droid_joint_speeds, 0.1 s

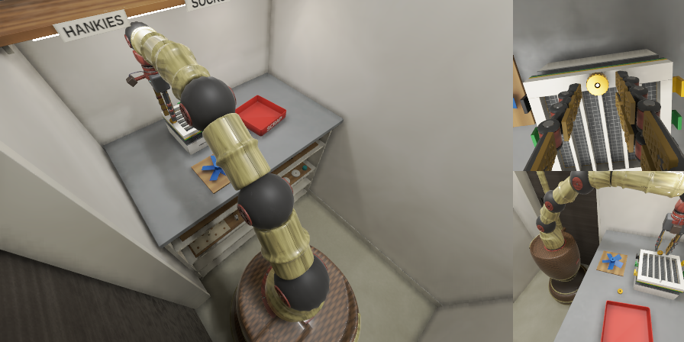R joints 4 40 8 48 0 83 91, 792 -48 964, 1 0 -100, 100 -9 1, 40. Torso joints 29. Base. Camera 36 143 1512, 45 -39 -80, -65 -76 0

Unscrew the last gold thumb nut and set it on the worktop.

[0.00, 0.01, 0.00, 0.00, 0.00, 0.00, 0.39, 0.70, 0.000, 0.000, 0.000, 0.00]
